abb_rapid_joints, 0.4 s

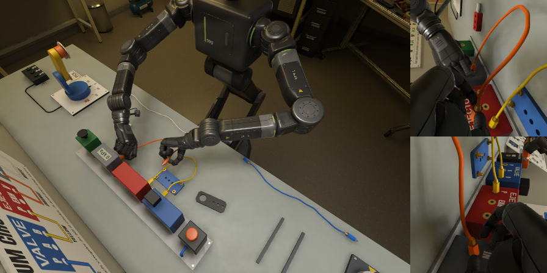R joints 62 23 -71 69 74 -28 -76, 660 -26 55, 77 5 -64, -6 100 0, 15, tips 19 26 108, 17 69 108, 6 43 69, -10 41 59, -22 40 55. L joints 72 51 -83 99 74 -28 -56, 571 154 99, 71 0 -71, -1 100 0, 2, tips 18 -35 106, 18 -60 108, 7 -45 63, -11 -43 56, -22 -42 50. Torso joints 329. Base. Camera 754 505 796, -43 -37 -82, -64 77 -1
T_ROB_R: MoveAbsJ [62.4,22.5,-70.7,68.7,73.7,-28.1,-75.8], vmax, fine, tool0;
T_ROB_R: g_MoveTo 14.9;
T_ROB_R: Set_thumb [19.1,26.3,107.8];
T_ROB_R: Set_index [16.9,69.2,107.9];
T_ROB_R: Set_middle [6.4,43.3,69.2];
T_ROB_R: Set_ring [-10.1,41.4,59.4];
T_ROB_R: Set_little [-21.7,40.3,54.8];
T_ROB_L: MoveAbsJ [71.7,51.1,-83.5,98.7,74.3,-27.5,-56.1], vmax, fine, tool0;
T_ROB_L: g_MoveTo 2.4;
T_ROB_L: Set_thumb [17.8,-35.1,106.3];
T_ROB_L: Set_index [18.0,-59.9,108.0];
T_ROB_L: Set_middle [6.5,-45.1,62.8];
T_ROB_L: Set_ring [-10.6,-43.0,56.0];
T_ROB_L: Set_little [-21.9,-42.4,50.3];
Set_torso [328.9];
Set_base [0.0,0.0,0.0];

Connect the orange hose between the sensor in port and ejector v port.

T_ROB_R: MoveAbsJ [62.3,35.7,-68.7,86.8,69.2,-34.2,-63.9], vmax, fine, tool0;
T_ROB_R: g_MoveTo 15.0;
T_ROB_R: Set_thumb [17.5,25.7,106.6];
T_ROB_R: Set_index [16.8,68.8,107.9];
T_ROB_R: Set_middle [6.4,43.2,73.8];
T_ROB_R: Set_ring [-10.1,40.8,65.0];
T_ROB_R: Set_little [-20.9,38.5,59.0];
T_ROB_L: MoveAbsJ [70.2,44.0,-83.8,94.0,69.4,-27.4,-53.0], vmax, fine, tool0;
T_ROB_L: g_MoveTo 0.0;
T_ROB_L: Set_thumb [16.9,-46.1,100.3];
T_ROB_L: Set_index [20.0,-47.9,102.0];
T_ROB_L: Set_middle [6.5,-45.1,62.9];
T_ROB_L: Set_ring [-10.1,-42.7,55.7];
T_ROB_L: Set_little [-21.4,-42.0,50.7];
Set_base [0.1,-0.1,0.0];
